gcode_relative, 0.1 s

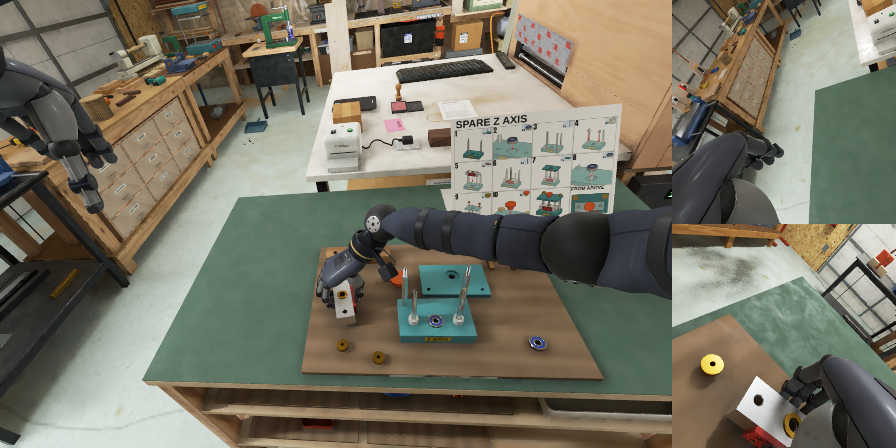R 604 -39 49, 0 -1 -100, 30 95 -1, 40, tips 16 18 125, 20 73 125, 4 73 126, -13 73 122, -28 69 110. L 585 222 496, 0 0 -100, -100 0 0, 96, tips 15 12 123, 21 -106 124, 4 -106 125, -13 -107 122, -28 -104 102. Base. Camera 188 97 646, 72 -26 -64, -44 -89 -13

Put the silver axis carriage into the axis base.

T1 G91 G1 X-3.0 Y-3.0 Z13.3 A-0.1 B0.0 C-4.2 S25.9
T1 M100 (ring) 0.8 -1.1 -0.4
